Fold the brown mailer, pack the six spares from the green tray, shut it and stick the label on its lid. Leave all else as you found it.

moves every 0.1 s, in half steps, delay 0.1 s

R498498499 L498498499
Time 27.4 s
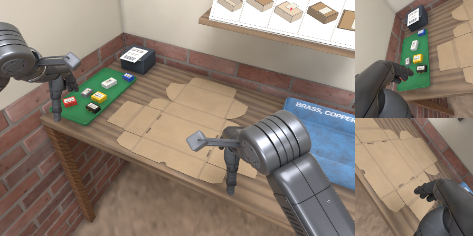C542 R534609336499600500502500600096t515488623i521606624m504606625r487607622l472604602e569599253 L435601377500600500498500400096t515512623i521394624m504394625r487393622l472396602e374601334

hold
Re497520512
R498496496e494534520
Re491542528
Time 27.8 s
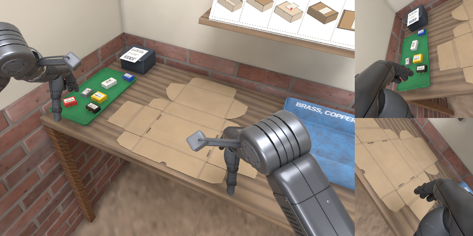C542 R534609336499600500502500600096t515488623i521606624m504606625r487607622l472604602e569600254 L435601377500600500498500400096t515512623i521394624m504394625r487393622l472396602e374601334

Re489546531
Re485550536
Re480552540
R498498499e477554545
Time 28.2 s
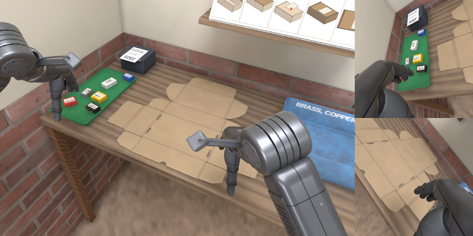C542 R534609336499600500502500600096t515488623i521606624m504606625r487607622l472604602e567609260 L435601377500600500498500400096t515512623i521394624m504394625r487393622l472396602e374601334

Re480540537
L497498498
hold
hold
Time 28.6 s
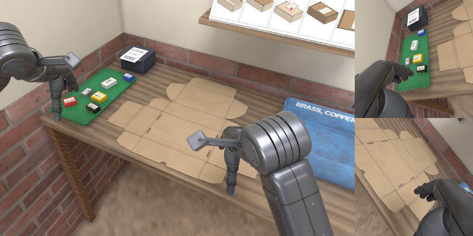C542 R534609336499600500502500600096t515488623i521606624m504606625r487607622l472604602e563617267 L435601377500600500498500400096t515512623i521394624m504394625r487393622l472396602e374601334

hold
hold
B500499498
B501496489
L499498497 B503490474
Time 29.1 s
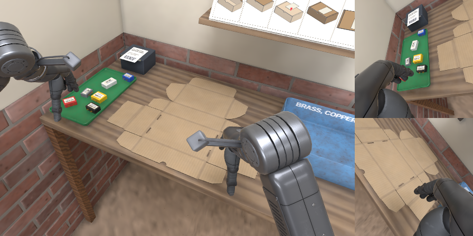C542 R534609336499600500502500600096t515488623i521606624m504606625r487607622l472604602e564617267 L435601377500600500498500400096t515512623i521394624m504394625r487393622l472396602e374601334

B505483457
B506477443
B506473434
B506472433
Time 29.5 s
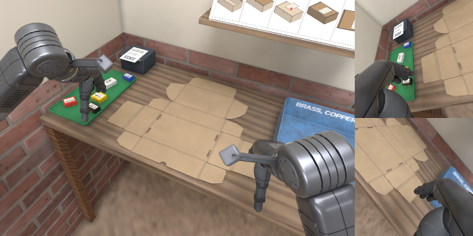C542 R551609325500600500514500599096t515488623i521606624m504606625r487607622l472604602e573617253 L457601377500600500486500401096t515512623i521394624m504394625r487393622l472396602e393601342

B505474437
B505478445
B504483457
B502490475
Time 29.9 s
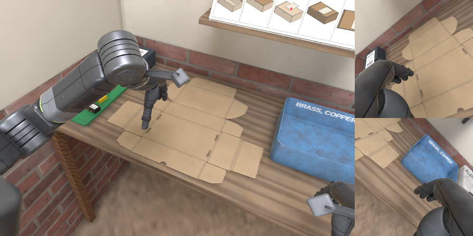C542 R578609303499600500532500595096t515488623i521606624m504606625r487607622l472604602e584617228 L495601371499600500468500405096t515512623i521394624m504394625r487393622l472396602e424601349

hold
hold
hold
hold
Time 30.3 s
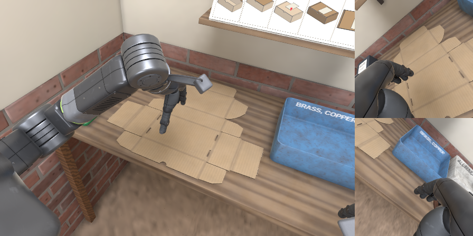C542 R582609297499600500536500593096t515488623i521606624m504606625r487607622l472604602e586616222 L503601369500600500464500407096t515512623i521394624m504394625r487393622l472396602e431601350

hold
hold
hold
hold
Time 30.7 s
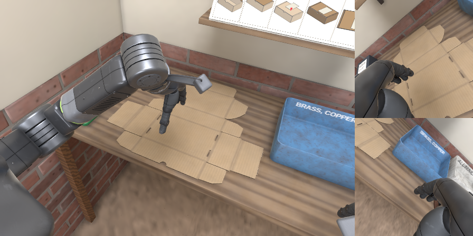C542 R583609297499600500536500593096t515488623i521606624m504606625r487607622l472604602e586617222 L503601369500600500464500407096t515512623i521394624m504394625r487393622l472396602e431601350

hold
hold
R492506540503494499500t500501500i500499500m500498500r500498500l500499501e509472494 L491510528503504499500t500499500i500501500m500502500r500502500l500501501e473494508
R486516582506486499500t500507501i500493501m500493500r500493500l500495503 L483522558505506496500t500493501i500507501m500507500r500507500l500505503e444488518
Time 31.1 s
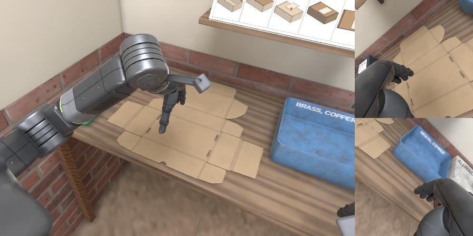C542 R582609297499600500536500593096t515488623i521606624m504606625r487607622l472604602e586617222 L503601369500600500464500407096t515512623i521394624m504394625r487393622l472396602e431601350

R481522603507484500500t500511501i500488501m500488500r500488500l500492504 L473530576505506496500t500489501i500512501m500512500r500512500l500508504e434490519
R478522608509484501500t500515501i500486501m500488500r500488500l501492504 L475532577505508496500t500485501i500514501m500512500r500512500l500508504e447504510
R479520606508484498500t500513500i500488500m500488500r500488500l501492504 L478530572506508494500t500487500i500512500m500512500r500512500l501508504e461514505
R481520603508484498500t500512500i500489500m500488500r500488500l500493503 L480528569508508496500t500488500i500511500m500512500r500512500l501507503
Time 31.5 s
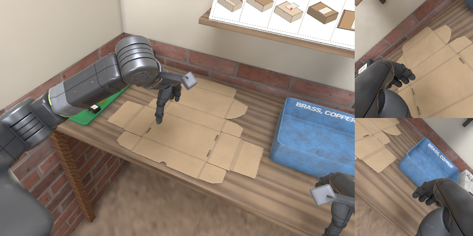C542 R580613316499600504526497596080t515499624i521593626m504595625r488595622l472597606e588615231 L499607383501600503460503409080t515501624i521407626m504405625r488405622l472403606e420599353

R481522603510482499500t500513500i500489500m500488500r500488500l500491502 L476528571508508496500t500487500i500511500m500512500r500512500l501510502
R481522603510482499500t500506500i500495500m500489500r500490500l500492501 L475528573507508497500t500494500i500505500m500511500r500510500l500512501
R481522603508484498500t500504500i500495500m500495500r500495500e468528584 L476530571505506496500t500496500i500505500m500505500r500505500l500506500
R482522606508484498500t500503500i500497500m500497500r500497500l500496500e464524586 L478530572508506496500t500497500i500503500m500503500r500503500l499503500
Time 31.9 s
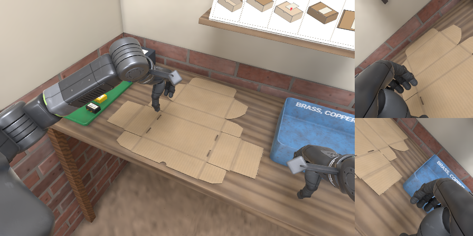C542 R576618337499600509514492599052t515514624i521581626m504581625r488581622l473586609e584620248 L496613398504600507454508411052t515486624i521419626m504419625r488419622l473416610e414603353

R479522606508484498500t500507499i500495499l500495500e463516581 L478530572508508496500t500493499i500505499l500501500
R480522605508484498500t500501500i500498500l500498500 L477530574508508496500t500499500i500502500
R481520603510484499500t500504500i500497500m500498500l500498500 L478526572506508494500t500496500i500503500m500502500
R481520603510482499500t500498500i500501500m500499500 L479528570506506494500t500502500i500499500m500501500l500501500
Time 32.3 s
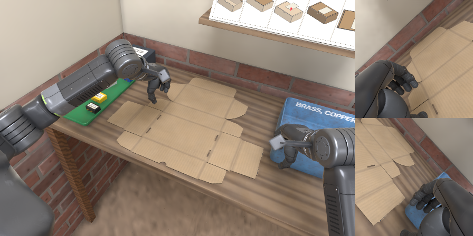C542 R573623359498599513503487599044t515518624i521576625m504578625r488578622l473581609e577623265 L492620414507599511450513414044t515482624i521424625m504422625r488422622l473419609e411605353

R480522605508482498500t500499500i500501500 L479530570508506496500t500501500i500499500
R480522605509484497500m500501500 L479530570508508496500m500499500
R481522603509484497500 L476528571508508496500
R481520603508484498500 L478526569508506496500
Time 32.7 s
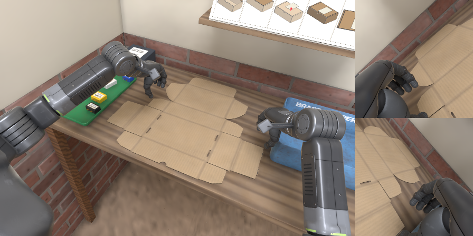C542 R570628381496598518491482598045t515517624i521577625m504577625r488578622l472580609e569620280 L488627429511598515446518418045t515483624i521423625m504423625r488422622l473420609e412606353

R484516593508486498500 L482524563507506497500
R484516581508488498500 L485520555507506497500
R487514566507490500500 L487516544
R490506537504494501500 L492508523503502499500
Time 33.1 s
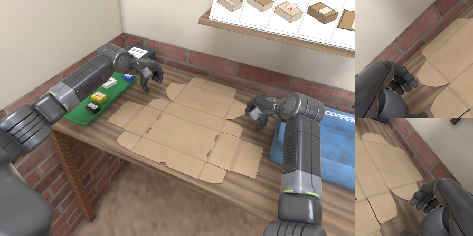C542 R567633401495597522481477595046t515517624i521577625m504578625r488578622l472580609e558611295 L484632443514597518443523421046t515483624i521423625m504422625r488422622l473420609e418603352

hold
hold
R498496496501500498500
hold
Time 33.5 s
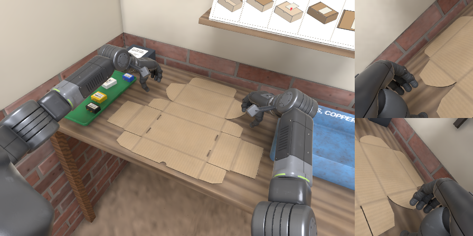C542 R566634406494597523478476594046t515517624i521577625m504578625r488578622l472580609e554607299 L483634446514597519442524422046t515483624i521423625m504422625r488422622l473420609e422601352

hold
hold
R496496495 L497496493
L497496491
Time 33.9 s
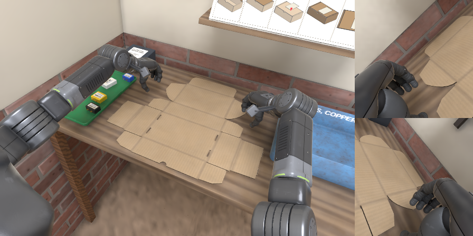C542 R566634406495597524478476594046t515517624i521577625m504578625r488578622l472580609e554607299 L483634447514597519442524422046t515483624i521423625m504422625r488422622l473420609e422601352

R496496495
hold
hold
hold
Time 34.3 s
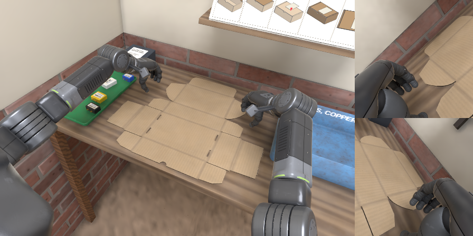C542 R566633406495597524478476594046t515517624i521577625m504578625r488578622l472580609e554607299 L483634446514597519442524422046t515483624i521423625m504422625r488422622l473420609e420602352

L499496497
Le513502494
hold
Le520512492
hold
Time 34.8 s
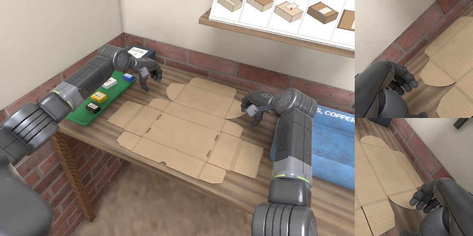C542 R566633406495597524478476594046t515517624i521577625m504578625r488578622l472580609e554607299 L483634446514597519442524422046t515483624i521423625m504422625r488422622l473420609e422603352

Le522512493
hold
Le516504494
hold
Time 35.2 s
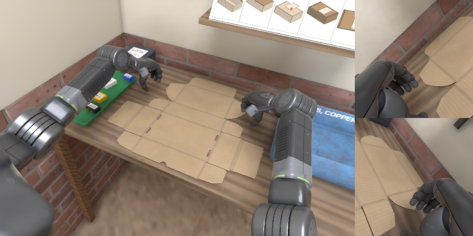C542 R566634406495597524478476594046t515517624i521577625m504578625r488578622l472580609e554608299 L483634446514597519442524422046t515483624i521423625m504422625r488422622l473420609e424605351

hold
hold
R497518493 L496516495
R497536493 L494534494
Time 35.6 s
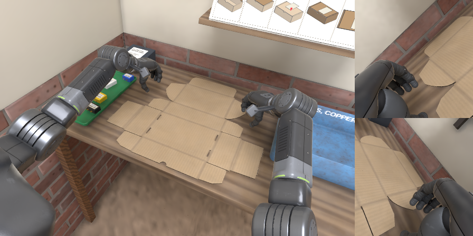C542 R566633406495597524478476594046t515517624i521577625m504578625r488578622l472580609e554607299 L483634446514597519442524422046t515483624i521423625m504422625r488422622l473420609e425606351

R498548492 L494546491
R496542492 L496542492
R493538488 L495536489
R494528484 L494528484
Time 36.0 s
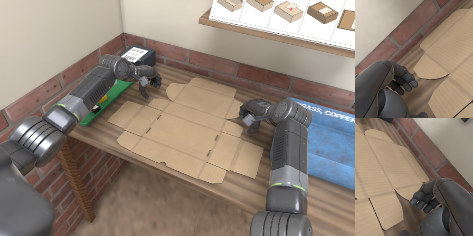C542 R565642405495597523478476594046t515517624i521577625m504578625r488578622l472580609e554613297 L482642445514597519442524422046t515483624i521423625m504422625r488422622l473420609e424611350

R495516472500496500500 L495514472501502498500
R495504458500492500500 L496506456501504498500
R497500440500486500500 L501498438500506500500
R500498428500480500500 L507498425499510502500
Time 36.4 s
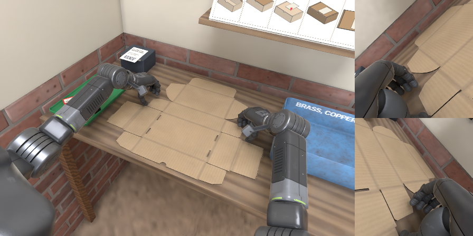C542 R564646400494597524475476594045t515517624i521577625m504578625r488578622l472580609e557620292 L482646440515597520441525423045t515483624i521423625m504422625r488422622l473420609e419620347

R502498422500476500500t500498500 L510498420500512500500
R502498422499476502500 L510500420498510499500t500502500
R501500423499478502500 L509502422498510499500
R504498423499478502500 L509502422497512501500t501503501
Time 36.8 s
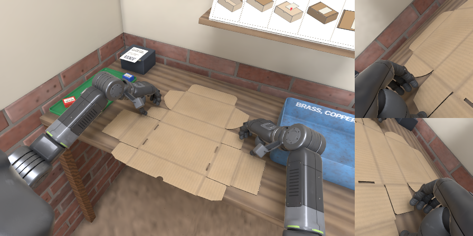C542 R564646385491597523461476589046t515517624i521577625m504578625r488578622l472580609e564627281 L483646425516597519436525427044t514482624i521423625m504422625r488422622l473420609e412632343

R504498423499476502500e529512450 L509502422497512501500t501504501
R502498429499478502500t501499501e526508455 L509502426500510500500t502505501
R500500454500486500500 L506502451500506500500t502505501
R498492484 L502496482
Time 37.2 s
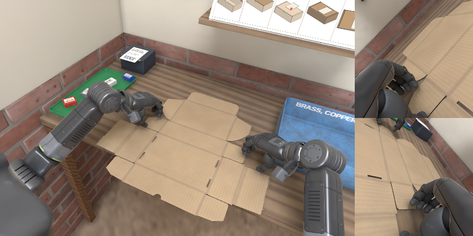C542 R565646369487597521448476582046t515516624i521577625m504578625r488578622l472580609e569631270 L486646409517597518431525432044t514482624i521423625m504422625r488422622l473420609e407639338

R501462503497498501500 L503466502497504501500t502505500
R502432511t500499500 L508434506499506502500t502507500i500497500m500498500r500498500l500498500
R502436511498496499500 L515434496501516503500t500508499i500492500m500492500r500492500l500492500
R499464504497494498500 L522464478501526506500t499511500i500487500m500487500r500487500l501490499
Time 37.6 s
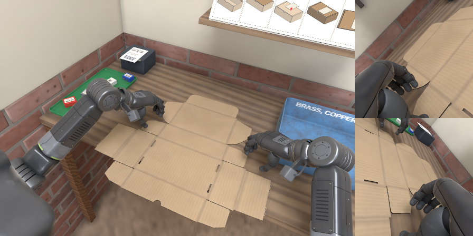C542 R565640368487597520446476581046t515516625i521577625m504578625r488578622l472580609e571628272 L487640407517597516428524434050t516487625i521422625m504422625r488422622l473420609e409636340

R496488502497494498500 L527488470500534507500t499513500i500484500m500484500r500484500l500489498
R496498502498494496500 L530498467499536509500t499515500i500483500m500483500r500484500l500489496
R496502502496494495500 L531502465499538509500i500489500l499490496
R496500502496492495500 L529500464500538507500r500494500l500493497
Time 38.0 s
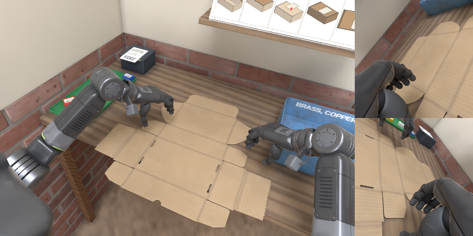C542 R565636369488598517442479579047t515516625i521577625m504578625r488578622l472580609e571624275 L492636402515598513415519452084t515502625i521403626m504404626r487404622l472406607e412631343

R494502501495492497500 L529500464500538507500
R494500501495492497500 L529502464500538507500
R496502502495494497500 L529502464499538509500
R497502501498494496500 L529502464499536509500
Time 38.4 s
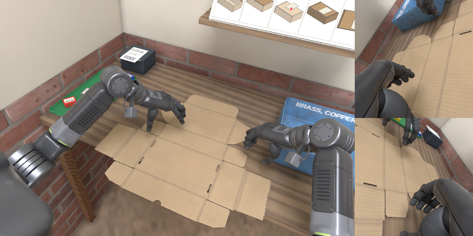C542 R565637370489599513437483576047t515516625i521577625m504578625r488578622l472580609e570622278 L499636395512599509404514477095t515508624i521399626m504398625r487398622l473400605e416628344

R496502499498492496500 L531500465500536507500
R494502501495492497500 L529502464502538508500
R494500501495494497500 L529502464501538510500
R496500502496494495500 L529502464499538509500
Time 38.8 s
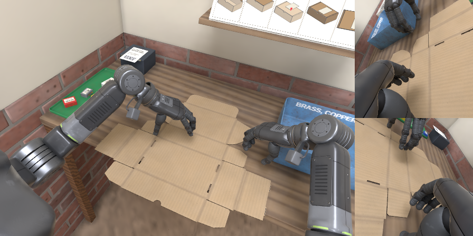C542 R565638370491599510433487573047t515516625i521577625m504578625r488578622l472580609e569620280 L505637387508599507400508503095t515508624i521399626m504398625r487398622l473400605e422624345

R496500502496492495500 L529502464499538509500
R494502501495492497500 L528500466500534507500
L516500477499522504500
hold
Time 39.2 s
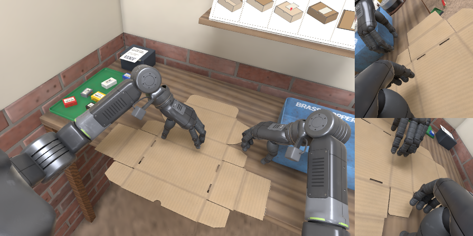C542 R564639371493600506429491570047t515516625i521577625m504578625r488578622l472580609e568618283 L511638380503600505404501530095t515508624i521399626m504398625r487398622l473400605e431619345

hold
hold
hold
hold
